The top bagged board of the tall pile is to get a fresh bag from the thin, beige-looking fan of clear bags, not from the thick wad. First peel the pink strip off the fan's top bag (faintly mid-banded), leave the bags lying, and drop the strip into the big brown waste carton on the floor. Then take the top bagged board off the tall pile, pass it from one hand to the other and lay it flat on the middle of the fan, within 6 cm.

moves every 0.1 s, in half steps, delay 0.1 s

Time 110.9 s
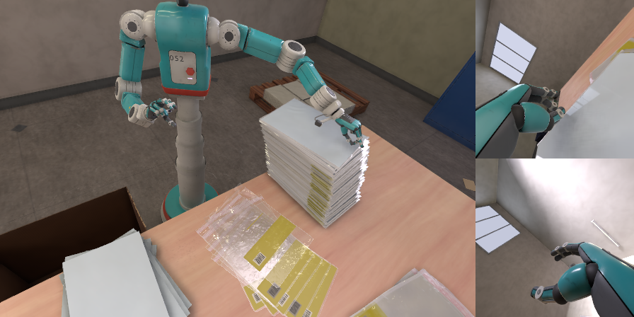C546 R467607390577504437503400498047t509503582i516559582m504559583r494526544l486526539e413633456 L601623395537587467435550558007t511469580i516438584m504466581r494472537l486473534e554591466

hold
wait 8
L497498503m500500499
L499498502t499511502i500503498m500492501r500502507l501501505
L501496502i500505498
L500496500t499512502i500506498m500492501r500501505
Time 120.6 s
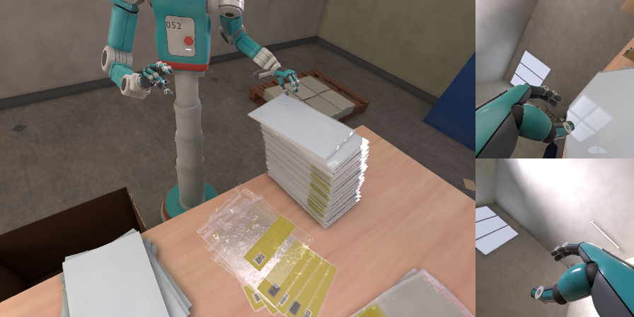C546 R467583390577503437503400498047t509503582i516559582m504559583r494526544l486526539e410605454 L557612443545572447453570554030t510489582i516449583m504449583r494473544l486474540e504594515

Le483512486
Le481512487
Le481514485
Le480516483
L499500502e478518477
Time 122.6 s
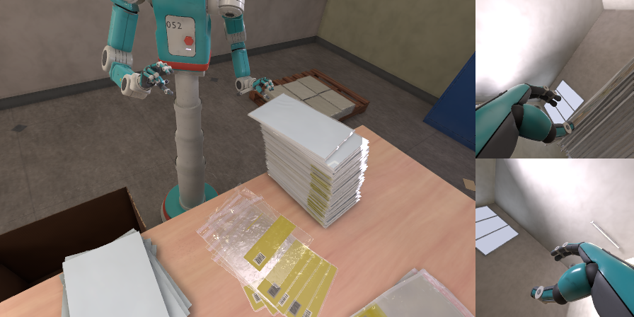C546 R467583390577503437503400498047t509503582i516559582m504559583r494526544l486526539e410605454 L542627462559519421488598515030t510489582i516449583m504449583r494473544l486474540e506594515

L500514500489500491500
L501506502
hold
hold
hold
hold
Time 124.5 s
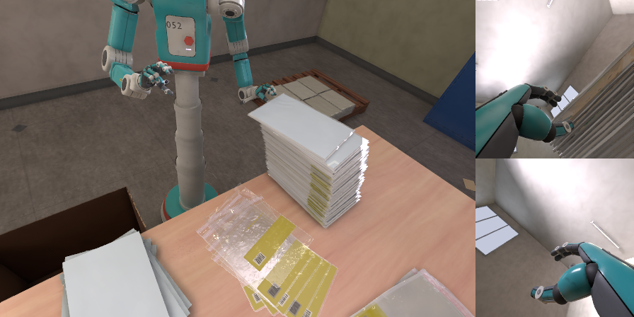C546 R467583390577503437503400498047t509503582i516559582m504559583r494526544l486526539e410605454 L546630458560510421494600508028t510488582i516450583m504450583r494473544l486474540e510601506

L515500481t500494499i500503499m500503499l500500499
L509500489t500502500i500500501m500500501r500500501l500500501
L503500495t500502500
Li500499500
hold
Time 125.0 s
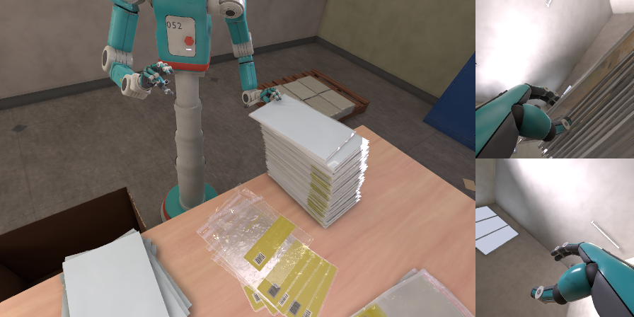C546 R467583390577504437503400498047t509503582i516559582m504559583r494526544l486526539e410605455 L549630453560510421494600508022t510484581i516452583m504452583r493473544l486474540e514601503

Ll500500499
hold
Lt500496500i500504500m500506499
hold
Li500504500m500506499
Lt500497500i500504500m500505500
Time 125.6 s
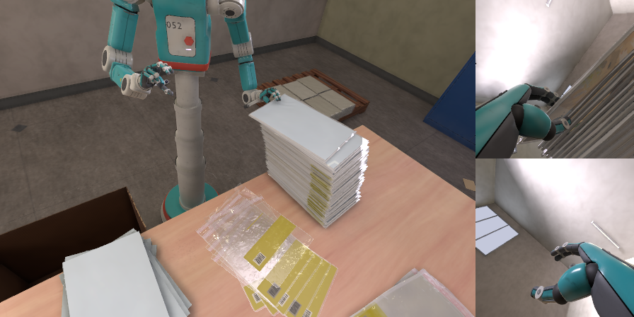C546 R467583390577503437503400498047t509503582i516559582m504559583r494526544l486526539e410605455 L549630453560510421494600508017t510482582i516455583m504457582r494473544l486474539e514601503

Lt500497500i500504500m500504500
Li500504500m500504500
Lt500497500i500504500m500499500
Lt500497500i500504500m500499500
Lt500497500i500505500
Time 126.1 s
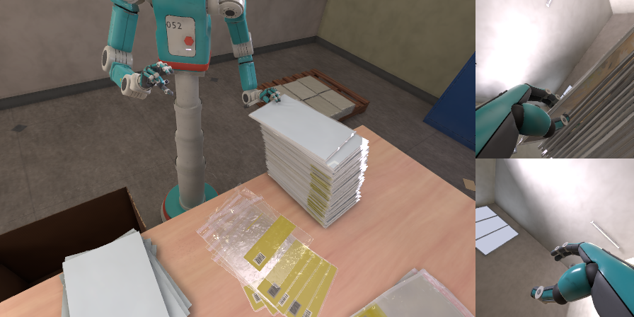C546 R467583390577503437503400498047t509503582i516559582m504559583r494526544l486526539e410605455 L549630453560510421494600508009t510479582i516460583m504460583r494473544l486474539e514601503

Lt500496500i499500500
hold
Lt500496500i499499499
Lt500496500
hold
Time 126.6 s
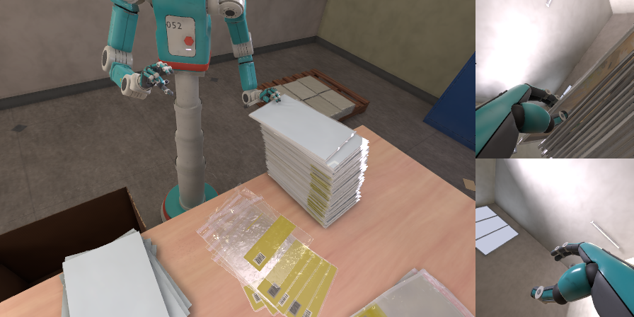C546 R467583390577503437503400498047t509503582i516559582m504559583r494526544l486526539e410605455 L549630453560510421494600508005t510474582i515460583m504459583r494473544l486474539e514601503

Lt500497499i500503499m500502499
Lt501493497i499506498m500505498r500500498l500500499
Lt501491496i499507498m499506498l501500498
hold
Lt501491496r500500498
Ll500500498
Lr500500498
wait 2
L499492502r500500498l500500499
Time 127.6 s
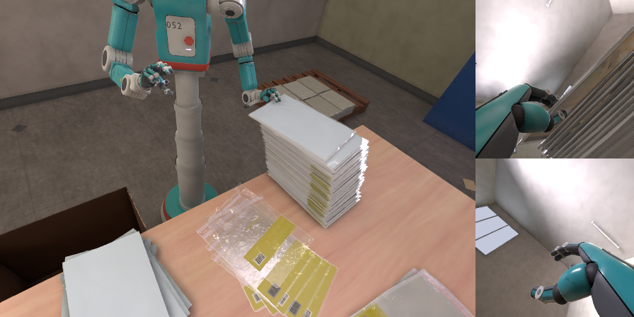C546 R467583390577503437503400498047t509503582i516559582m504559583r494526544l486526539e410605455 L549630453560510421494600508002t510473581i515461582m504461582r494473540l486474536e514601503

L499486502498500499500
L499474502494500495500
L501462502492500494500
L501452502491500492500
L498446501489500493500
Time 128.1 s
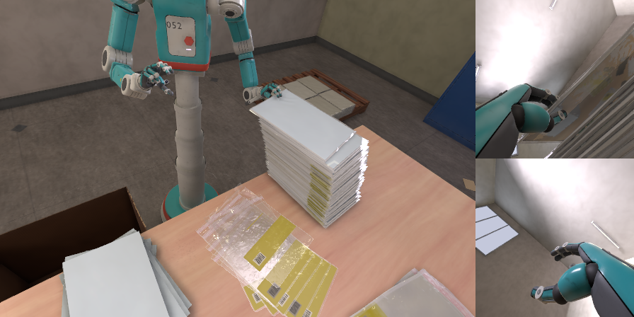C546 R467583390577503437503400498047t509503582i516559582m504559583r494526544l486526539e410605455 L550624453560505421497600504002t510473581i515461582m503461582r494474538l486474535e514599506

L498444501489500491500
L499446502489500491500
L499450502489500493500
L499456502490500495500
L499468502492500494500
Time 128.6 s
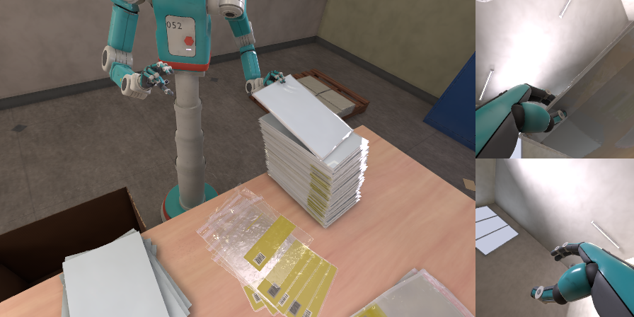C546 R467583390577503437503400498047t509503582i516559582m504559583r494526544l486526539e410605455 L550610453560493421504600495002t510472581i515461583m503461583r494474538l486474535e515595512

L499480502
L499490502
Lt500492497r500499499l500499499
hold
hold
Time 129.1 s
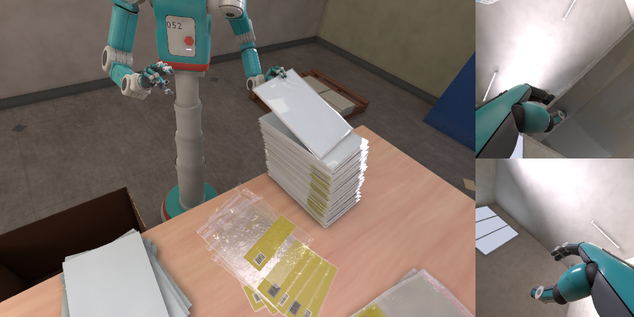C546 R467583390577503437503400498047t509503582i516559582m504559583r494526544l486526539e410605455 L550606453560490421506600492002t510472581i515461583m503461583r494473538l486474534e515593513

L498494501498500499500t500490496i499507497m500505497l500499500
L498488499497500497500t501489496i499508497m500506497r499499499
L497480497494500495500
L496472495491502492500
L495464491489502491500
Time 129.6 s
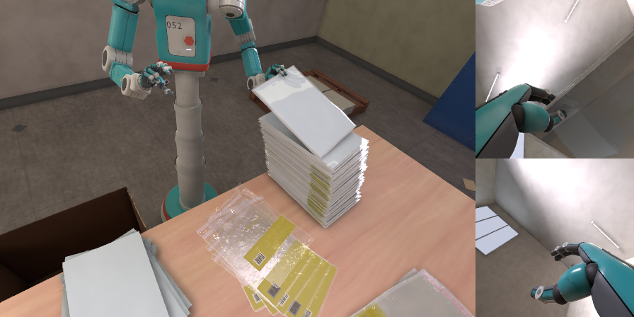C546 R467583390577503437503400498047t509503582i516559582m504559583r494526544l486526539e410605455 L549603452560487421508599489002t509472581i516461582m504460583r493472537l486472534e515593513

L495460491489502491500i498507498
L495462491489502493500
L494466494489502493500e511496501
L495474497492500494500t505488495i499506498m500508496
L498484499494500495500
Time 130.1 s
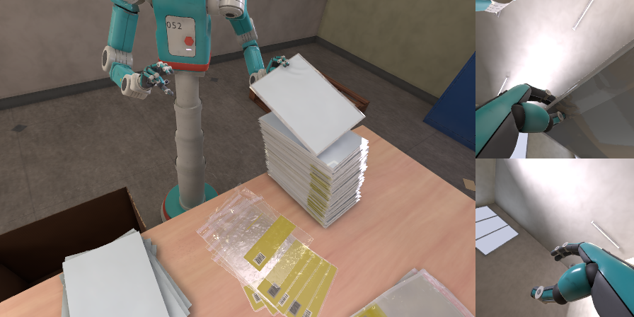C546 R467583390577503437503400498047t509503582i516559582m504559583r494526544l486526539e410605455 L548594449557475422514597480002t507473581i515462583m504459583r493472537l485472534e517593513

hold
hold
hold
hold
Lt506488495
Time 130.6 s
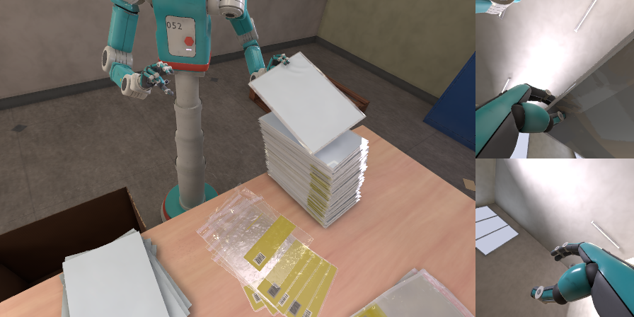C546 R467583390577503437503400498047t509503582i516559582m504559583r494526544l486526539e410605455 L548593449557473422516596479002t508473581i515462583m504459583r493472537l485472534e517593513

L497498503
hold
hold
hold
L495498497
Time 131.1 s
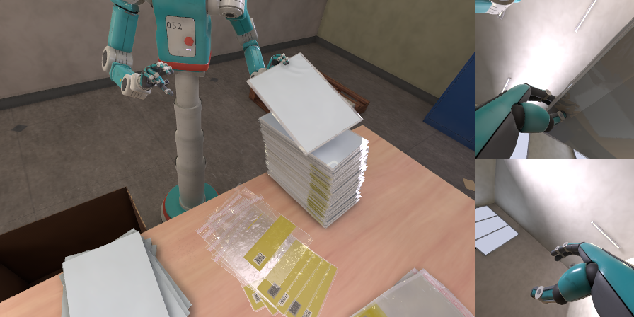C546 R467583390577503437503400498047t509503582i516559582m504559583r494526544l486526539e410605454 L548593449557473422516596479003t509473582i515462583m504459583r493472537l485472534e517593513

L494496494498502501500
L490494488496502501500
L486492481494504502500
L481488472494506502500
L477486465493506504500t506488495i499505498m499509495
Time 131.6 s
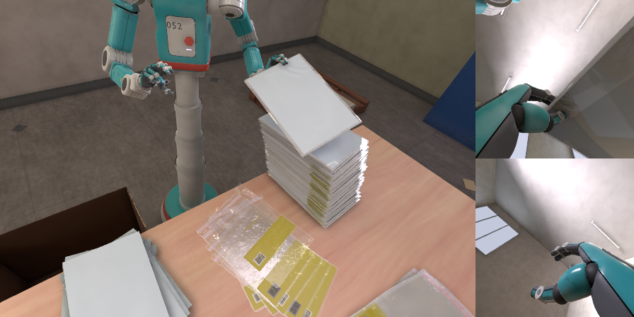C546 R467583390577504437503400498047t509503582i516559582m504559583r494526544l486526539e410605454 L546592445556472422514596476003t509473582i515462583m504459583r493472537l485472534e517594512

L473486460491506505500
L471486454491508505500
L471484452489508503500
L470484455489508503500
L470484455491508505500
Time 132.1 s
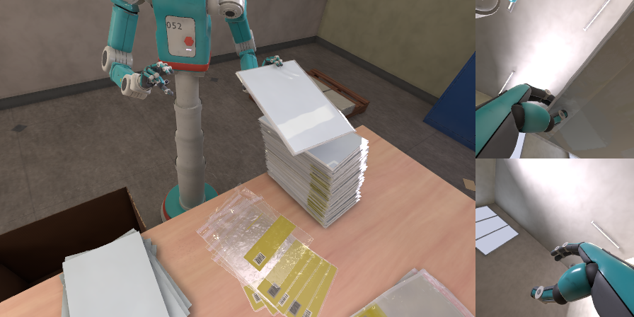C546 R467583390577504437503400498047t509503582i516559582m504559583r494526544l486526539e410605455 L539588433552468421508594468003t511473582i515461583m504460583r493472537l485472534e516600505

L471484454491508505500
L471486452491508505500
L469488453491508505500t503488495m500508496
L469490453491508505500
L471492452490506503500
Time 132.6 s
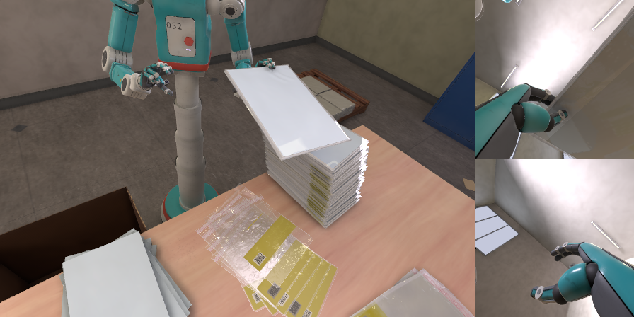C546 R467583390577504437503400498047t509503582i516559582m504559583r494526544l486526539e410605455 L532585420548465420501592460003t511473582i515461583m504460583r493472537l485472534e514606494

L471492454490506503500
L471492454491508505500
L471492452491508505500e493508444
L471492452490506503500e501504441
L469492453492506502500e501500441
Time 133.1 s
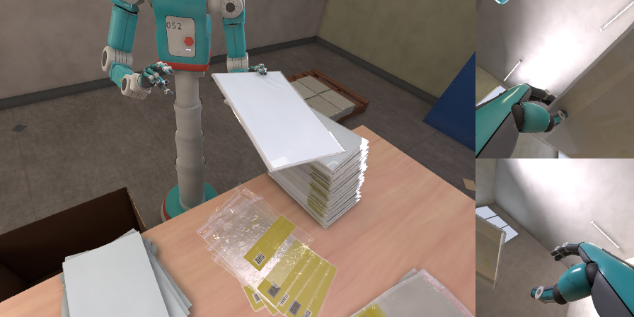C546 R467583390577503437503400498047t509503582i516559582m504559583r494526544l486526539e410605455 L524583407545460420495588453003t510473582i515461583m504460583r493472537l485472534e511610480

L471492452493508504500e495498441
L472492456493508504500e495496443
L474494462492506502500e498494446
L480494468492504502500e501492454
L485496477e499492463
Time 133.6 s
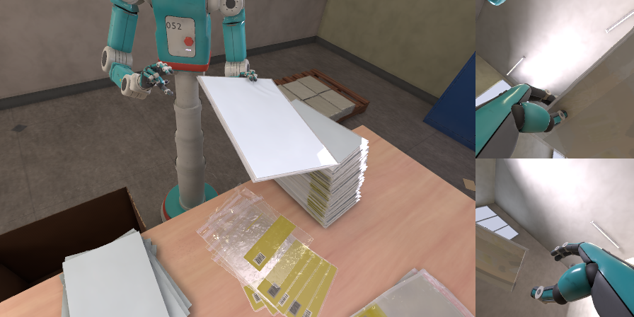C546 R467583390577503437503400498047t509503582i516559582m504559583r494526544l486526539e410605455 L517581395541456420490585448003t510473582i515461583m504460583r493472537l485472534e511610466

L490496486496502501500e501492475
L493496492e503494482
hold
hold
Lt502488495m500507496
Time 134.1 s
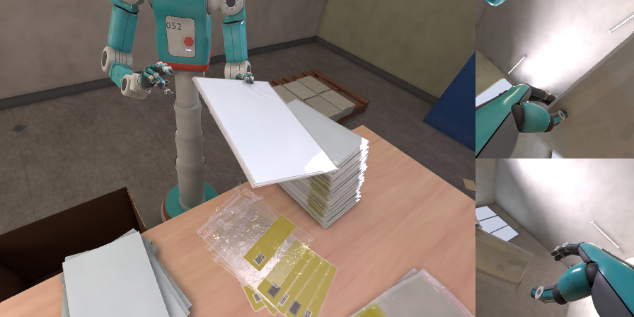C546 R467583390577503437503400498047t509503582i516559582m504559583r494526544l486526539e410606455 L515581392541455421488584446003t510473582i515461583m504460582r493472537l485472534e511608460

hold
hold
hold
R501496502 L499498502500502500500
R502494501
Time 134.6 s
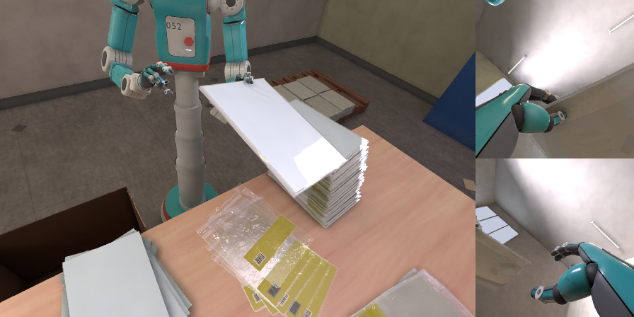C546 R467583390577503437503400498047t509503582i516559582m504559583r494526544l486526539e410606455 L515581392541455420488584447003t509473582i515460583m505460582r493472537l485472534e511608460

R505492503 L499500504498506501500
R509488501499498498500i500498500m500499500 L501502504498508501500
R513482500498496499500t500501500i500499500 L501502504500510500500t504488495i499508497
R515480500498496499500i500498500 L499502502500512500500
R516478499t501506500i500496500m500497499r500500499 L499502502500514500500
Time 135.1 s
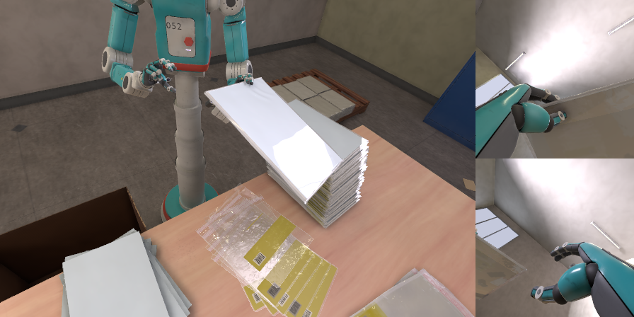C546 R469580390578502438502400499046t509503582i516558582m504559583r494526544l486526539e411605453 L515581392535455418484584448003t509473582i515460583m505460582r493472537l485472534e512608461

R516476499499498496500t500502500i500499500m500498500r499500500 L501502504499514498500
R516476499497496497500t500505500i500497500m500497500r500500499 L501502504498512499500
R515478500497496497500t500499500i500501500m500500501r500500501 L499502504498512501500
R512482498r500500501 L499502502500512500500
R508486500499498498500m500501500r500500501 L499502502500510500500
